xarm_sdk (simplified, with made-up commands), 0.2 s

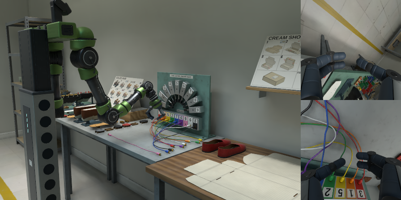R 596 -221 107, 9 16 -98, -49 87 10, 23, tips 0 -20 130, 12 20 131, -12 20 131. L 142 703 141, -13 45 -88, -45 76 46, 23, tips 0 20 130, 12 -19 130, -12 -19 130. Base. Camera -634 -1623 564, 64 75 -17, 76 -65 -1
right.set_servo_cartesian([596.4, -221.4, 106.6, 174.4, 9.0, -151.4])
right.set_gripper_position(155)
right.move_thumb(0.0, -20.4, 129.5)
right.move_index(11.5, 19.5, 130.5)
right.move_middle(-11.5, 19.8, 130.8)
left.set_servo_cartesian([142.1, 702.9, 140.7, 152.4, 5.8, -152.4])
left.set_gripper_position(152)
left.move_thumb(0.0, 20.4, 129.6)
left.move_index(11.5, -19.3, 130.2)
left.move_middle(-11.5, -19.3, 130.2)
base.move(0.0, 0.0, 0.0)

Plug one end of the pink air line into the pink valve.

right.set_servo_cartesian([542.8, -185.4, 99.1, 172.7, 10.1, -139.2])
right.set_gripper_position(153)
right.move_thumb(0.0, -20.3, 129.6)
right.move_index(11.5, 19.8, 130.7)
right.move_middle(-11.5, 19.8, 131.0)
left.set_servo_cartesian([142.3, 702.6, 140.9, 152.4, 5.8, -152.4])
left.set_gripper_position(155)
left.move_thumb(0.0, 20.6, 129.6)
left.move_index(11.5, -19.5, 130.4)
left.move_middle(-11.5, -19.5, 130.4)
base.move(0.1, 0.0, 0.0)
